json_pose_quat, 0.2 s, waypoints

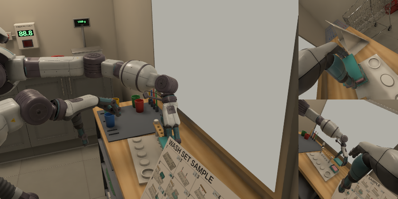R 568 -374 349, 39 25 -89, 75 46 47, 119, tips 21 -14 152, 30 130 154, 6 130 154. L 848 -206 151, 0 1 -100, -3 100 1, 101, tips 21 4 154, 33 -118 155, 9 -118 155. Base. Camera 613 -1239 762, 14 92 -36, 98 -17 -5
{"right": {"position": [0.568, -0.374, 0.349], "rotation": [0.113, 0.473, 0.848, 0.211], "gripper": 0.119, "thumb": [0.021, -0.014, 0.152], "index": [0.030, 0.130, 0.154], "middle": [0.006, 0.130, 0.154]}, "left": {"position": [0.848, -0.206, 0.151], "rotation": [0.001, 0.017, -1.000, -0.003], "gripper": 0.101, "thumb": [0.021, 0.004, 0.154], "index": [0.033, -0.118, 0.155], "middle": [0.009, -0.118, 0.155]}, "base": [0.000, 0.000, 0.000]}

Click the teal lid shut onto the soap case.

{"right": {"position": [0.568, -0.373, 0.349], "middle": [0.006, 0.130, 0.155]}, "left": {"position": [0.849, -0.207, 0.107], "rotation": [-0.004, 0.018, -1.000, 0.000], "gripper": 0.086, "thumb": [0.021, -0.020, 0.156], "index": [0.033, -0.107, 0.156], "middle": [0.009, -0.105, 0.154]}}
